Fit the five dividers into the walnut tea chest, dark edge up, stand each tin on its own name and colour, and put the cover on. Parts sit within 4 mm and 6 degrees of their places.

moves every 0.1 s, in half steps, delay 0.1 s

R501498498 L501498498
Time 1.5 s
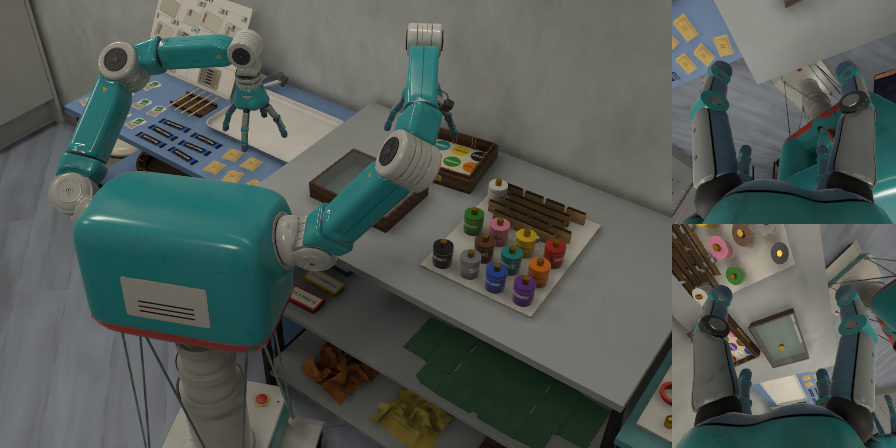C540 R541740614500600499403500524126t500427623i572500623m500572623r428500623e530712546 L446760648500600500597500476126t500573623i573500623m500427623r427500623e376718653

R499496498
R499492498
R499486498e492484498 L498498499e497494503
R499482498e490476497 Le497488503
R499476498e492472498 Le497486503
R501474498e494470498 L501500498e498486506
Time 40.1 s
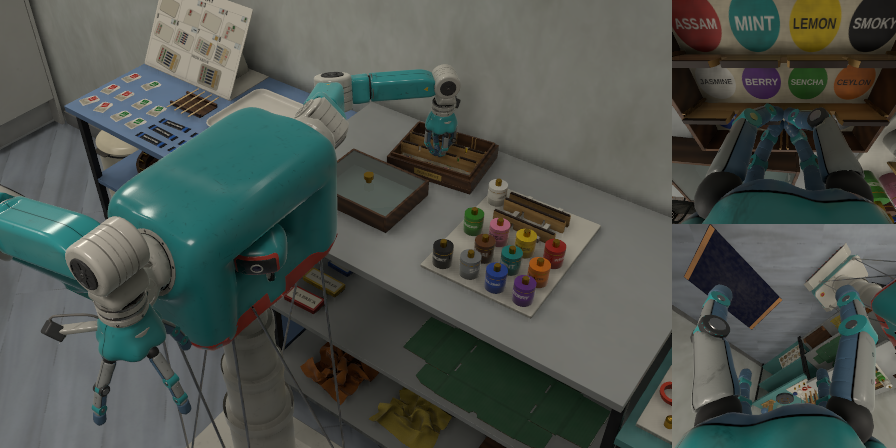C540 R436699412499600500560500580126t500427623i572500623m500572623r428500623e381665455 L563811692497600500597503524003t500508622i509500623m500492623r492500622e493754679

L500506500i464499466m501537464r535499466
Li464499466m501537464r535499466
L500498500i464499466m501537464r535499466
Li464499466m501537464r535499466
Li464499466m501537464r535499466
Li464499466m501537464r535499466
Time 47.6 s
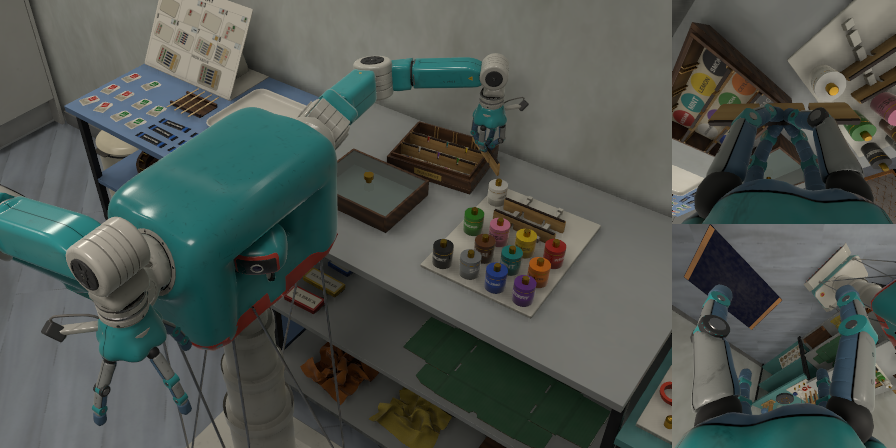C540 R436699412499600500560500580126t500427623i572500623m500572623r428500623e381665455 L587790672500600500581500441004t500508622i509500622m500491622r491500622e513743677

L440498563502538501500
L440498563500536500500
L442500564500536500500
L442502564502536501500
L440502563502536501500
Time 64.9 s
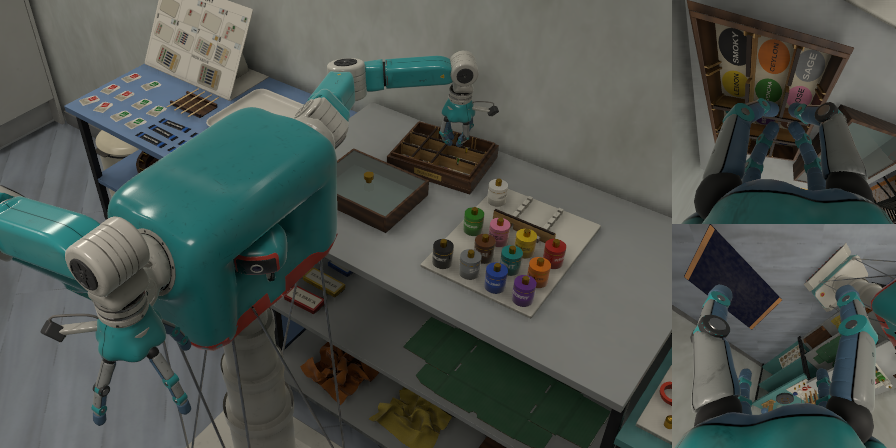C540 R436699412499600500560500580126t500427623i572500623m500572623r428500623e381665455 L574797685497600503549504413020t500516623i517500623m500483624r483500623e502746680

L537494429498462499500
L537496429500462500500
L535498428500462500500
L535498428499462498500
L535496430499462498500
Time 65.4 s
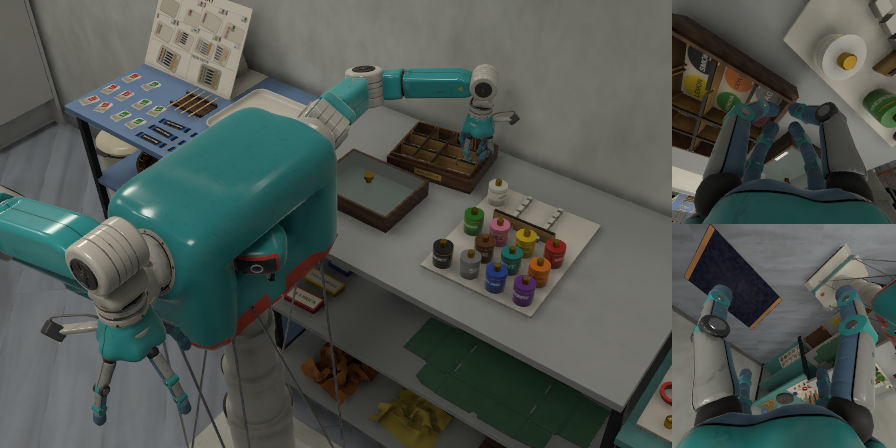C540 R436699412499600500560500580126t500427623i572500623m500572623r428500623e381665455 L585796664497600502578503437020t500516623i517500623m500483624r483500623e515749675

L535496430499462498500e543488484
L535498428498462499500e546484483
L535498428500460500500e547496477
L537498429501460498500
L537496429501462498500
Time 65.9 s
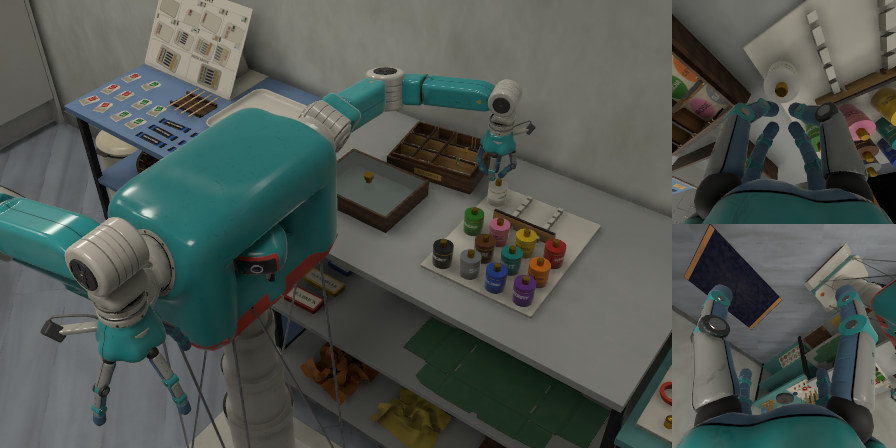C540 R436699412499600500560500580126t500427623i572500623m500572623r428500623e381665455 L595796645498600501595502469020t500516623i517500623m500483624r483500623e528748670

L535498430499462498500
L535500430499462498500
L535502430501462498500e546518458
L534504432501464498500e545522454
L528508441500472500500e538522458
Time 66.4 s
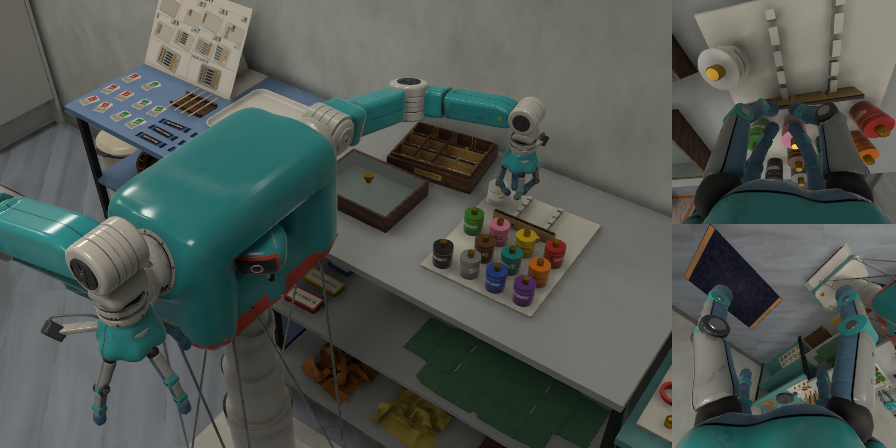C540 R436699412499600500560500580126t500427623i572500623m500572623r428500623e381665455 L605797626500600501600500503020t500516623i517500623m500483624r483500623e541751659

L522512454500480500500
L511518474
L504520493499496498500
L500514500
L499504502
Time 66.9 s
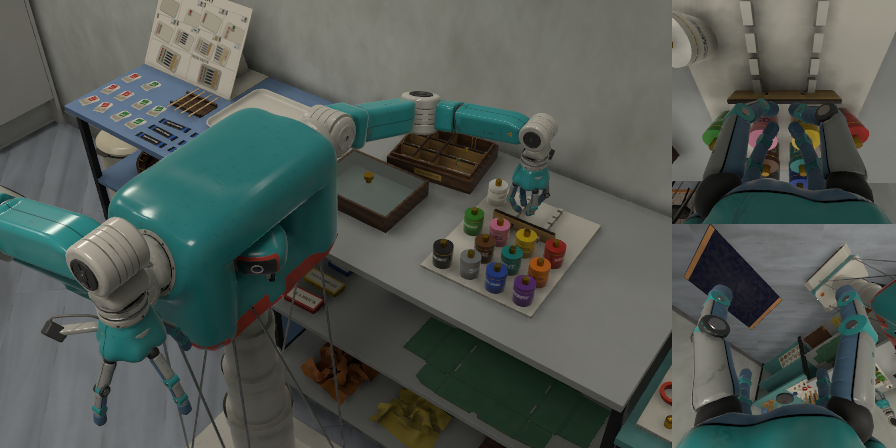C540 R436699412499600500560500580126t500427623i572500623m500572623r428500623e381665455 L608802620501600501599499513020t500516623i517500623m500483624r483500623e545754655

hold
hold
hold
L498508499
L499520498499500502500
L501530498
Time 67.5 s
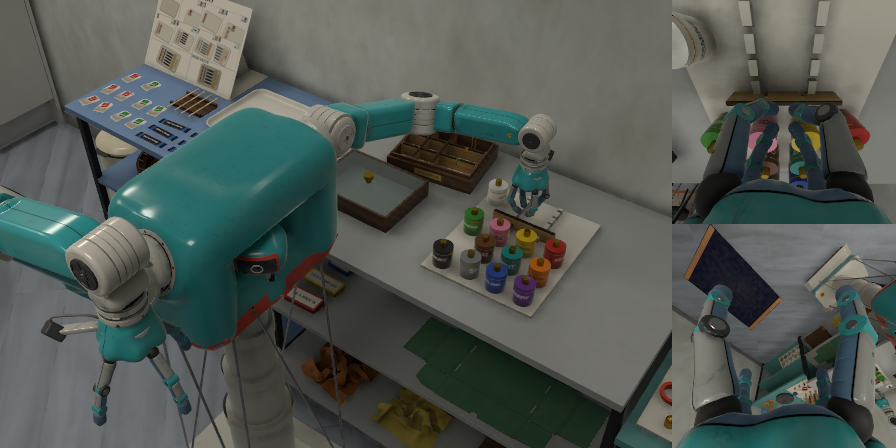C540 R436699412499600500560500580126t500427623i572500623m500572623r428500623e381665455 L608804620501600501599499513020t500516623i517500623m500483624r483500623e545756654

L500530500
L498528499
L498522501t500496500i496500500m500505500r504500500
L500516500t500495500i495500500m500506500r505500500
L500512500t500495500i495500500m500506499r505500500
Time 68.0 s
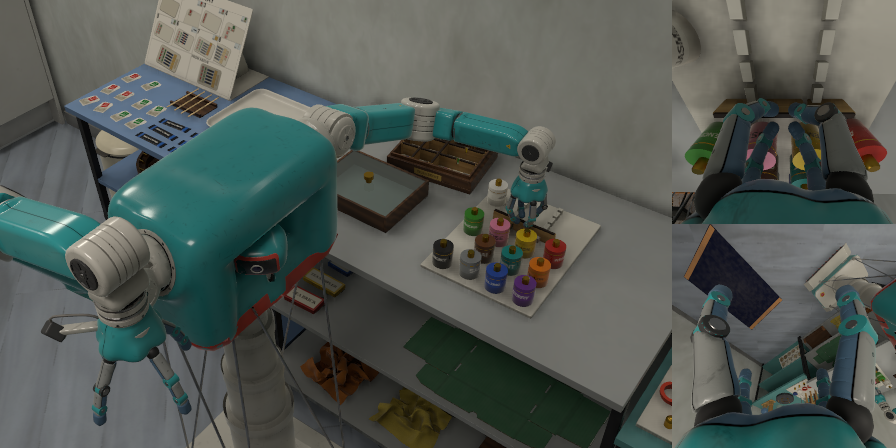C540 R436699412499600500560500580126t500427623i572500623m500572623r428500623e381665455 L608811620500600501599500513016t500514623i515500623m500485624r485500623e544759653

L500506500t500495500i495500500m500506499r506500500
Lt500499500i495500500m500506500r506500500
Lt500501500i494500500m500501500r501500500
Lt500489494i485500491m500515491r516500490
Lt500478485i471500477m500529477r529500476
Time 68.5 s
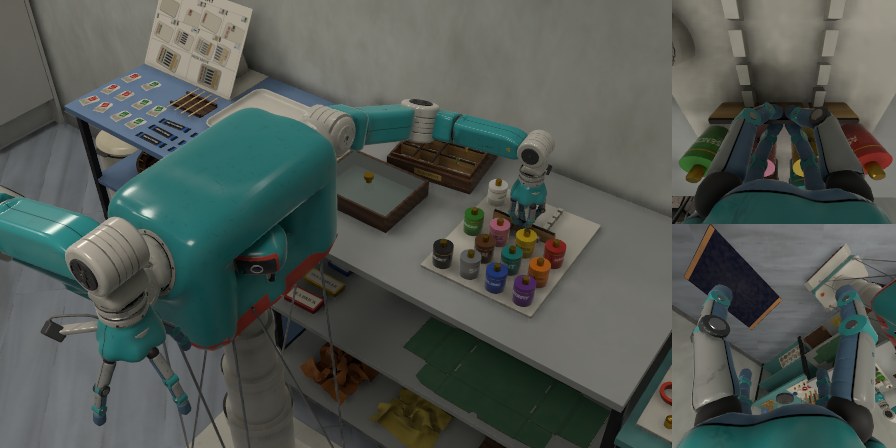C540 R436699412499600500560500580126t500427623i572500623m500572623r428500623e381665455 L608812620500600501599500513009t500512623i511500625m500489624r489500624e544759653

Lt500472478i464500464m500536465r537500465
L500494500i465500467m500535467r535500467
L500482500t500475480
L500468500i465500467
L498450501i465500466
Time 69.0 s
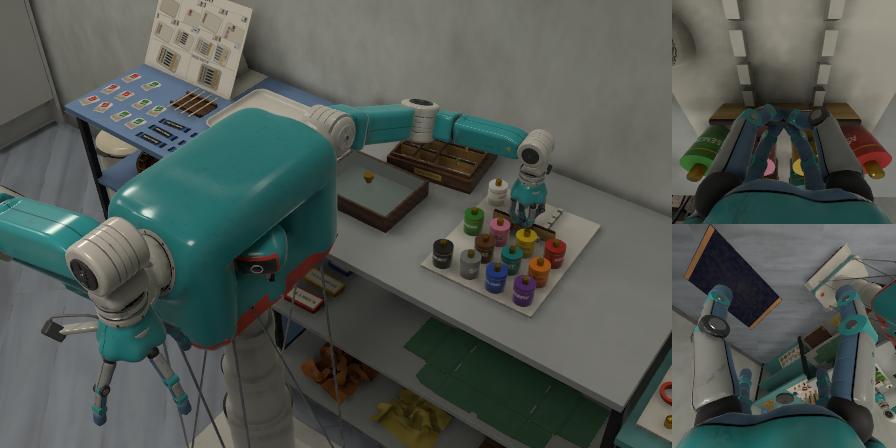C540 R436699412499600500560500580126t500427623i572500623m500572623r428500623e381665455 L608811620500600501599500513004t500508622i509500623m500491622r491500622e544758654

L497436503500502500500
L495428511500510500500e501470511
L492430523500520500500e497456520
L483448541499530502500e482442537
L477466558499536502500
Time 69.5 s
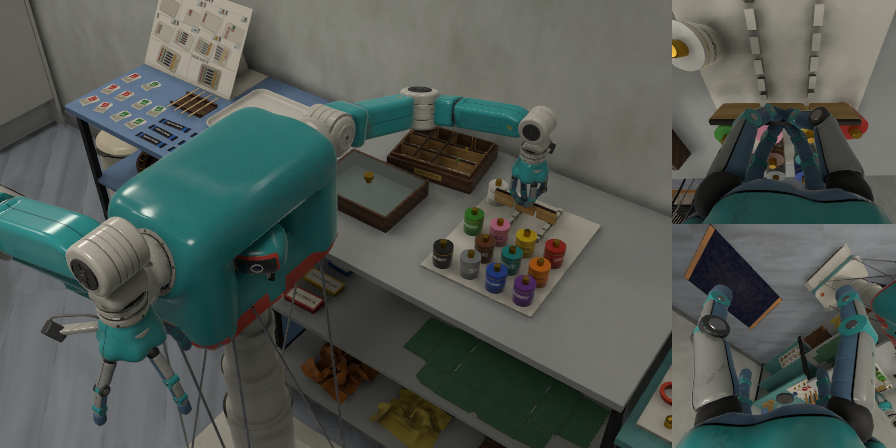C540 R436699412499600500560500580126t500427623i572500623m500572623r428500623e381665455 L607794623500600501600500503004t500508622i509500623m500491622r491500622e543747659

L475480566500540500500
L474488568500540500500
L474492570499538502500
L472494569499538502500
L472498569500540500500
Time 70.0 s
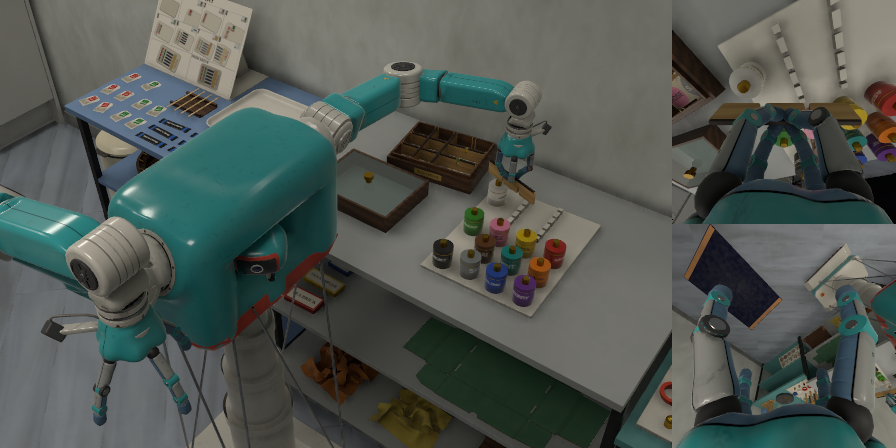C540 R436699412499600500560500580126t500427623i572500623m500572623r428500623e381665455 L599790641499600500595501467004t500508622i509500623m500491622r491500622e532741669

L474498570500540500500t500476482
L473498572500538500500
L474498570502538501500
L472498569502540501500
L472498569501540502500
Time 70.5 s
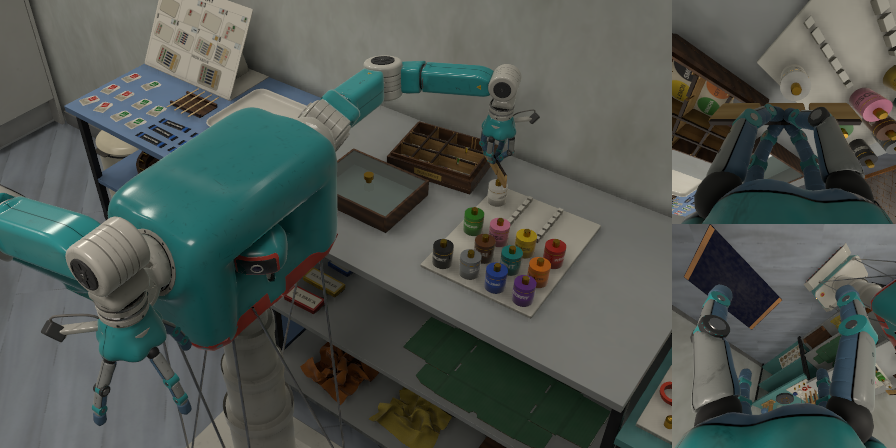C540 R436699412499600500560500580126t500427623i572500623m500572623r428500623e381665455 L592790659499600501577502436004t500508622i509500623m500491622r491500622e521741675

L472500569501540502500
L474502568500540500500
L474502568500540500500
L472504569502538501500
L474508568502538501500
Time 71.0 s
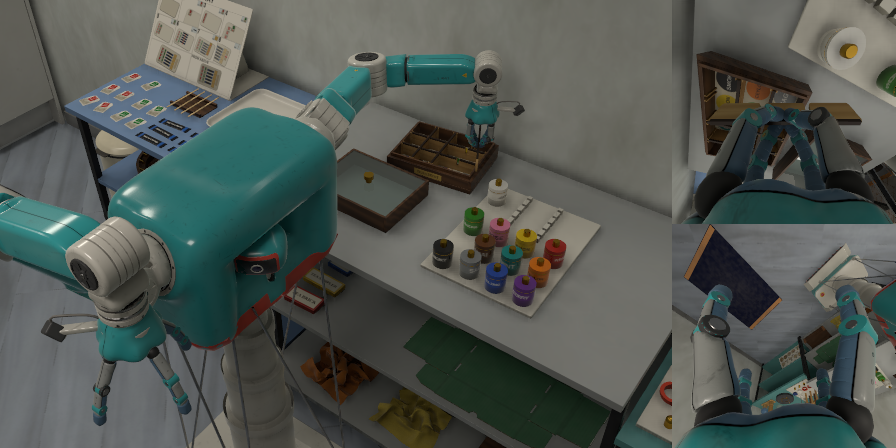C540 R436699412499600500560500580126t500427623i572500623m500572623r428500623e381665455 L584791678498600502548503412004t500508622i509500623m500491622r491500622e512740678

L475514564502538501500i465500465m500535466r535500468
L481526551502530501500e483522502
L487534534500518500500e490530497
L494534515500508500500
L499526504
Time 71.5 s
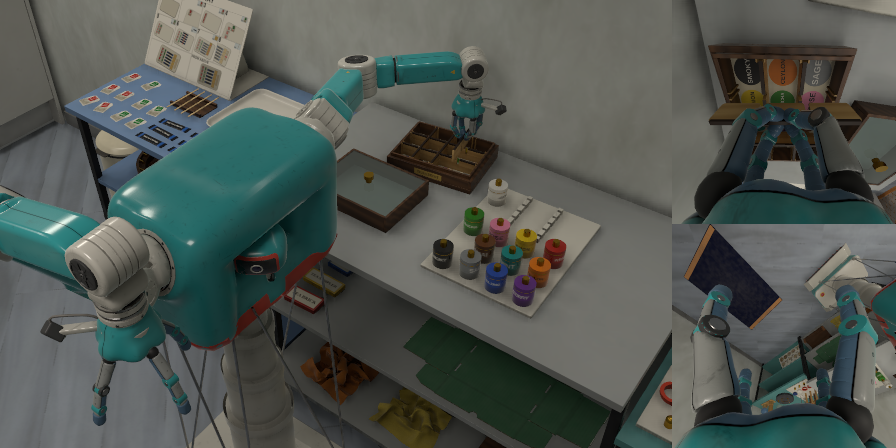C540 R436698412499600500560500580126t500427623i572500623m500572623r428500623e381665455 L579798691498600503524503403004t500508622i509500623m500491622r491500622e508744679

L500514500
hold
hold
hold
hold
L500500500500502500500
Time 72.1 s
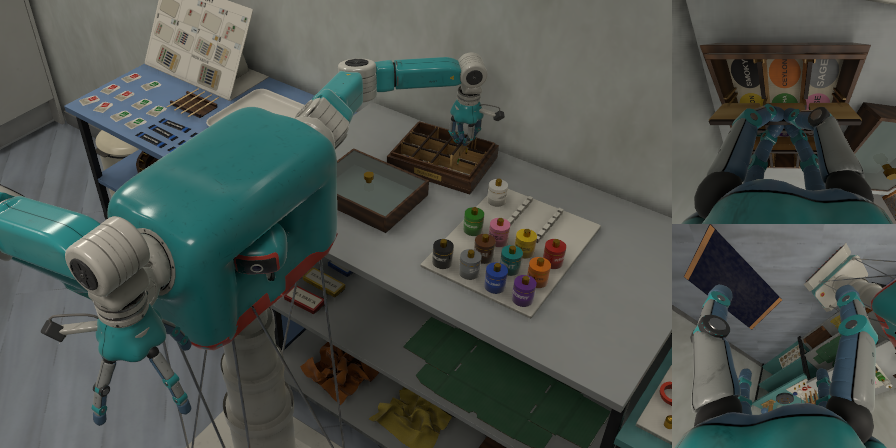C540 R436699412499600500560500580126t500427623i572500623m500572623r428500623e381665455 L579801691498600504524504403004t500508622i509500623m500491622r491500622e509745678

L500504500
L500506500502502501500
L498508499
L500508500
L500510500
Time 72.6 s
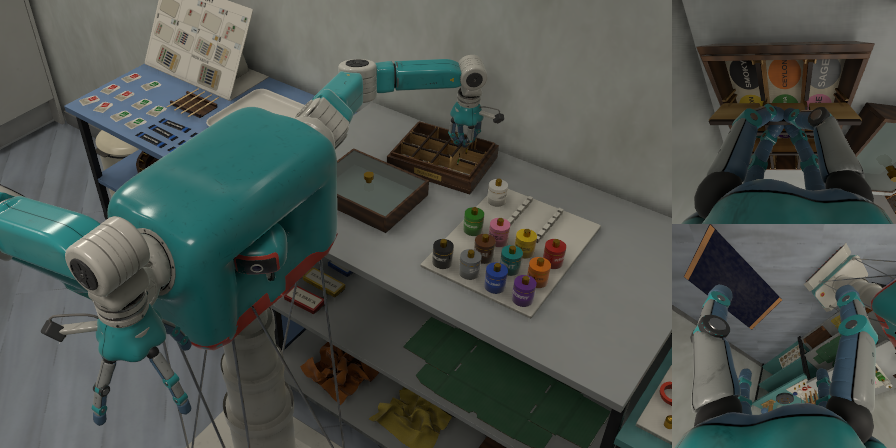C540 R436699412499600500560500580126t500427623i572500623m500572623r428500623e381665455 L579802691498600505523505403004t500508622i509500623m500491622r491500622e509746678

L500510500
L498510499
L500510500
L500510500
L500510500
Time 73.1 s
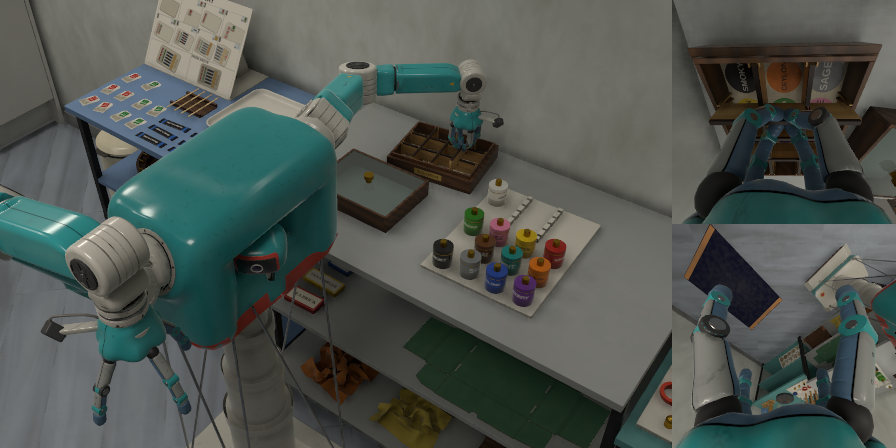C540 R436699412499600500560500580126t500427623i572500623m500572623r428500623e381665455 L579806691498600505523505403004t500508622i509500623m500491622r491500622e509747678

L500508500
L500508500t500477483i465500464
L499510502
L498510501
L498510499
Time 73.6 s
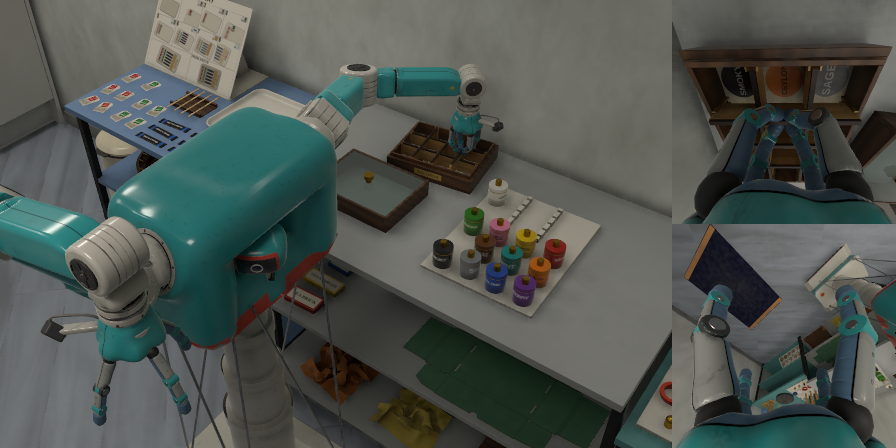C540 R436699412499600500560500580126t500427623i572500623m500572623r428500623e381665455 L579809691498600505523505403004t500508622i509500623m500491622r491500622e509749678

L500508500
L500508500
L500508500
L500506500
hold
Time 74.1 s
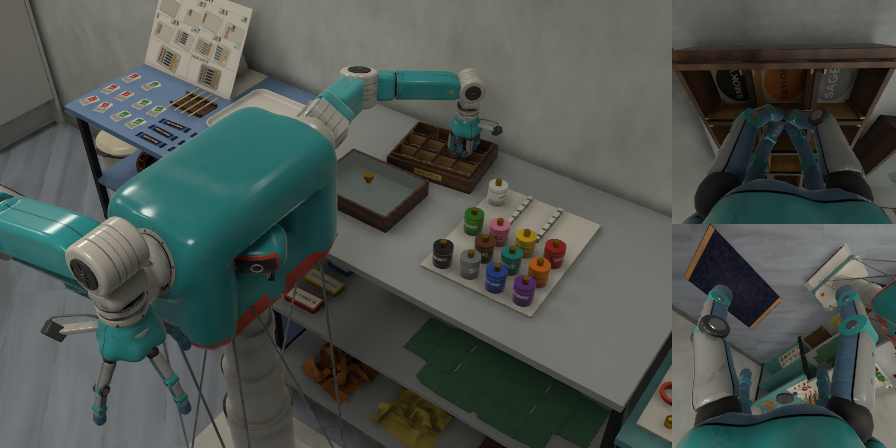C540 R436699412499600500560500580126t500427623i572500623m500572623r428500623e381665455 L579812691498600505523505403004t500508622i509500623m500491622r491500622e509750677

L500498500
hold
hold
Li464500463m500536465r534500469
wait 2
Lt500484490i473500478m500527479r525500482
L500496500t500496498i493500496m500507496r507500497
L500494500t500501500i501500500m500499500r499500500
L500492500t500502500i502500500m500498500r498500500
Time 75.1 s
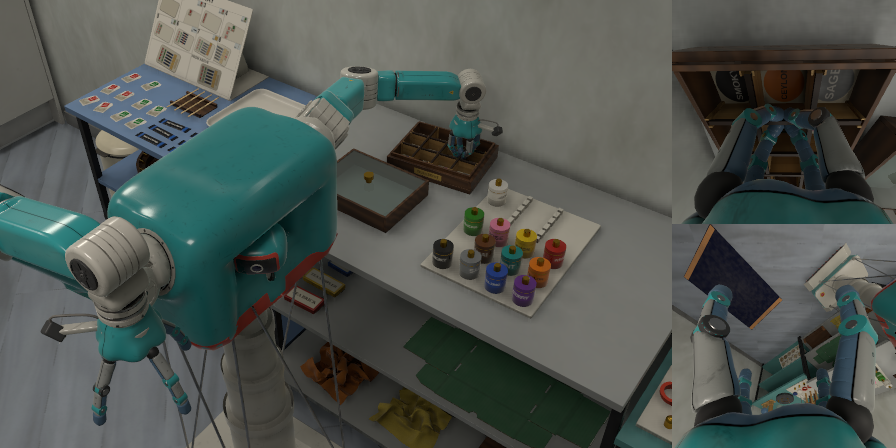C540 R436699412499600500560500580126t500427623i572500623m500572623r428500623e381665455 L579811691498600504523505403006t500509622i510500623m500490623r491500623e509750677

L500486500t500503499i503500499m500497499r497500499
L500476500t500504499i505500499m500495499r495500499
L500464500t500505500i506500500m500495500r495500500
L501454498t500505501m500496501
L506448483498502499500t500502501i502500501
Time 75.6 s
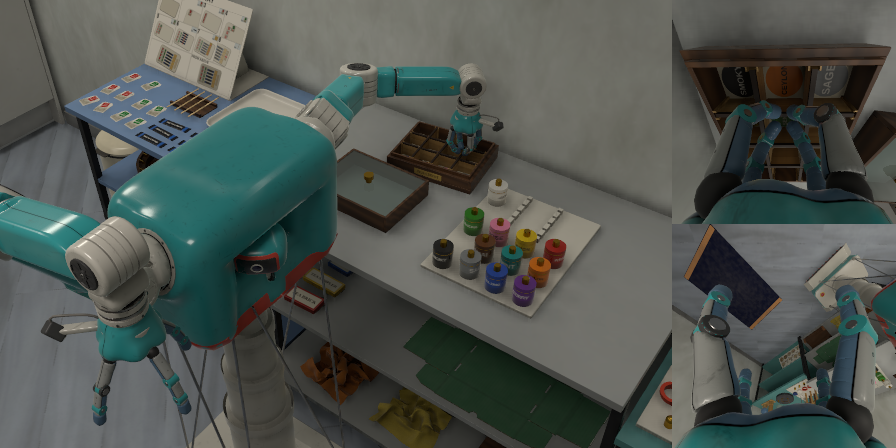C540 R436699412499600500560500580126t500427623i572500623m500572623r428500623e381665455 L579806691498600505523505403018t500515622i516500623m500485622r485500623e509746678

L513450464t500504501i504500501m500495501r495500501
L526464439498502499500i504500500m500496500
L535478420498502499500t500503500
L540488409498502499500r498500500
L538494409498502499500e542508482
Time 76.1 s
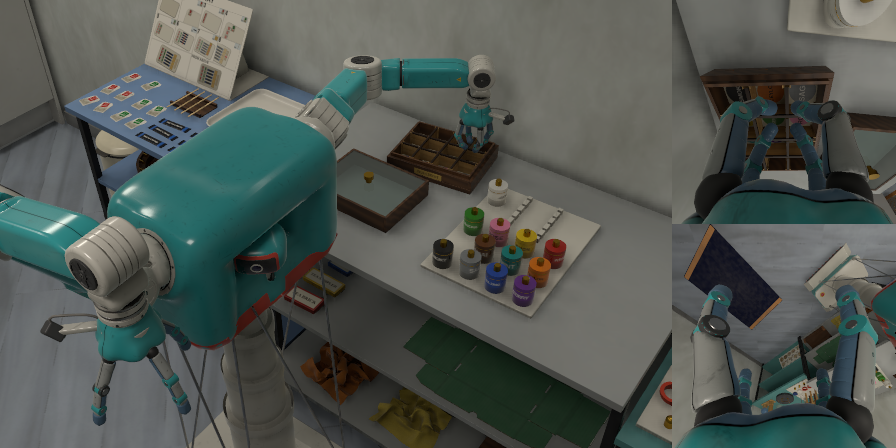C540 R436699412499600500560500580126t500427623i572500623m500572623r428500623e381665455 L586796676498600503521503402027t500520623i520500623m500480623r480500624e515743677

L536498416499504498500
L531498427
L526498441496502499500
L521500452
L516502463
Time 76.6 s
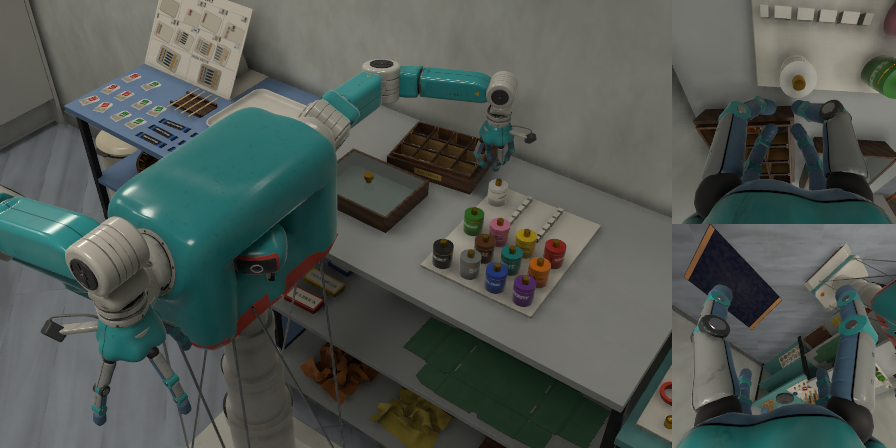C540 R436699412499600500560500580126t500427623i572500623m500572623r428500623e381665455 L594797657500600501519502402028t500520623i521500623m500480623r479500623e525744672

L511502474
L505500487
hold
hold
hold
hold
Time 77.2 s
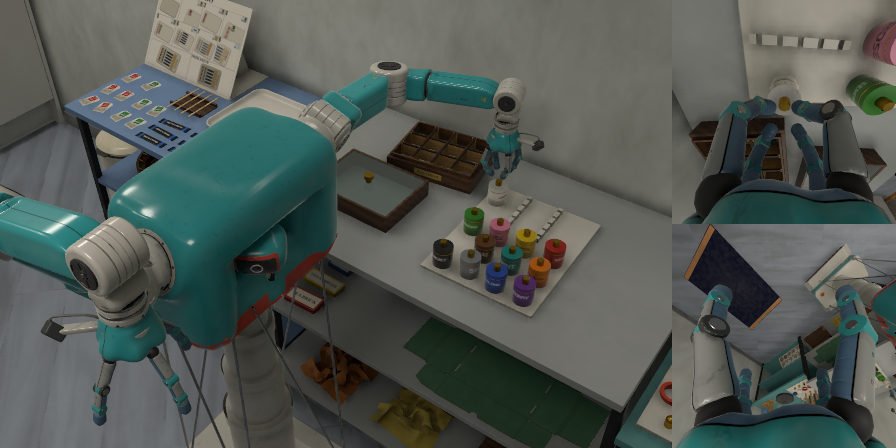C540 R436699412499600500560500580126t500427623i572500623m500572623r428500623e381665455 L597797652500600501519501402028t500520623i521500623m500480623r479500623e527744671

L498512499
L498524499
L498528499501500498500
L500526500t500496500i496500500m500504500r505500500
L498520499r506500500
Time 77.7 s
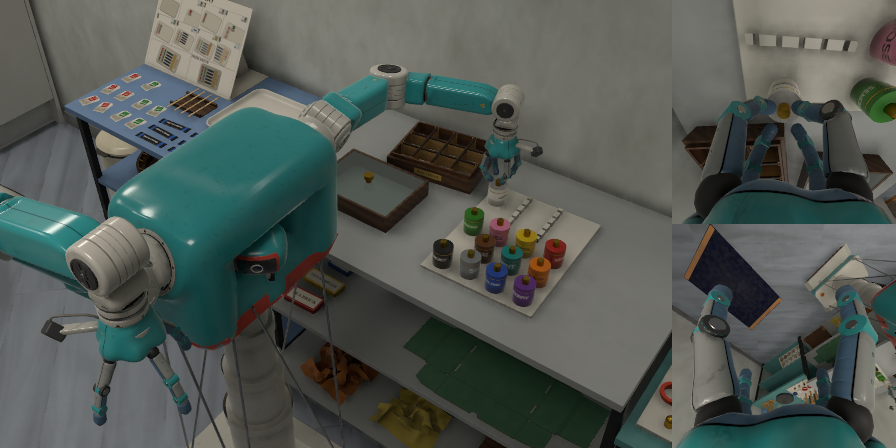C540 R436699412499600500560500580126t500427623i572500623m500572623r428500623e381665455 L596802652500600501519501402027t500520623i521500623m500480623r479500623e527746671

L500514500t500496500i495500500m500505500
Lt500496500i495500500m500505500r506500499
Lt500496500i495500500m500505500r506500499
Lt500496500i495500500m500505500r505500500
Lt500499500i497500500m500505500r501500500
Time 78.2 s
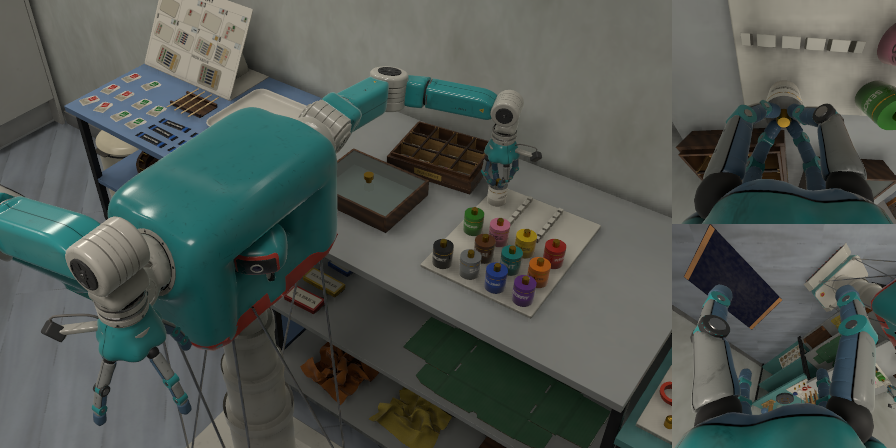C540 R436699412499600500560500580126t500427623i572500623m500572623r428500623e381665455 L596805652501600501519501402014t500514623i514500624m500487624r487500624e527747671

Lt500498499i496500498m500504498r504500498
Lt500492496i488500494m500511494r512500494
L500496500t500487493i482500489m500517489r518500489
L500482500t500486492i480500488m500519488r520500488
L500464500r519500488
L498444499i481500489m500518489
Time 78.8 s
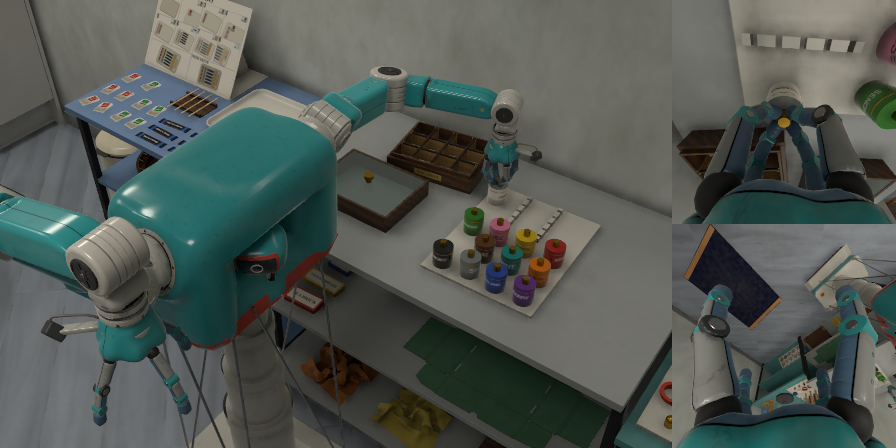C540 R436699412499600500560500580126t500427623i572500623m500572623r428500623e381665455 L596804652500600501519501402011t500512623i512500623m500489623r489500623e527747671

L495432505t500488493e498476506
L485424519e487478511
L470426538e470482519
L449448561
L437472577499500502500
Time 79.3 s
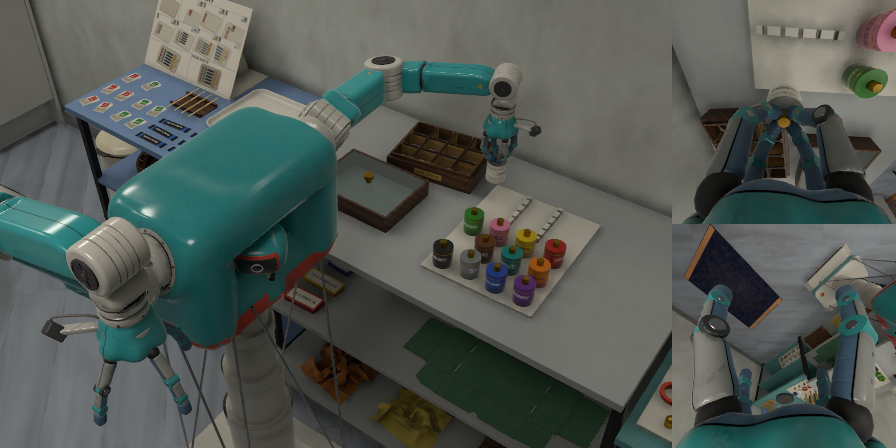C540 R436699412499600500560500580126t500427623i572500623m500572623r428500623e381665455 L592785657501600501519501402010t500512623i512500623m500489623r489500623e520741675

L432486586
L432492586
L430498585
L430498585
L430498585
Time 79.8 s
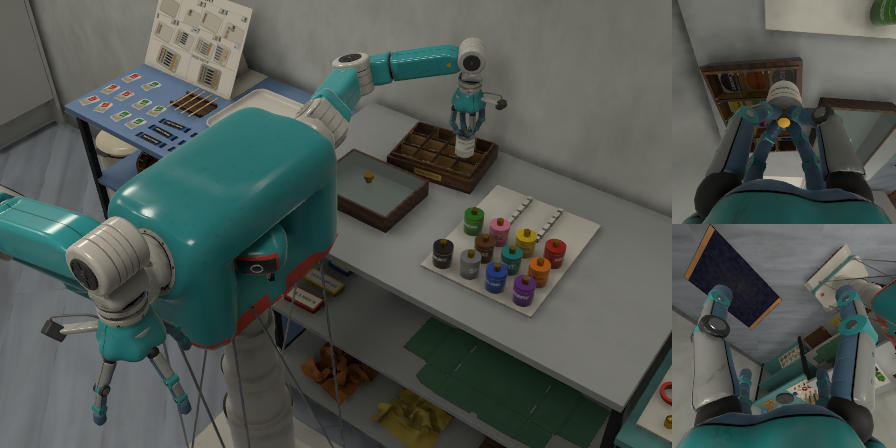C540 R436699412499600500560500580126t500427623i572500623m500572623r428500623e381665455 L573783679500600501519501402010t500512623i512500623m500489623r489500623e500743681

L430500585
L433502584
L436506579e452504502
L443510570
L451516562
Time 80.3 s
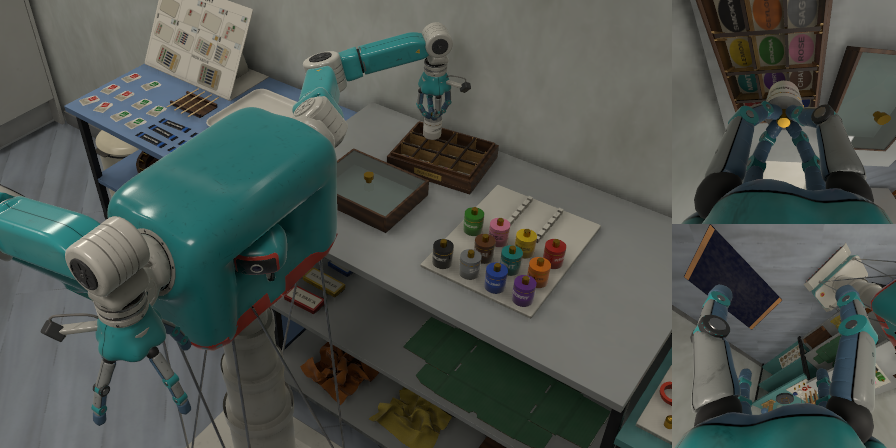C540 R436699412499600500560500580126t500427623i572500623m500572623r428500623e381665455 L555784701500600501519501402010t500512623i512500623m500489623r489500623e485743682

L466526543
L479534526
L491532512
L497526503
L501514498
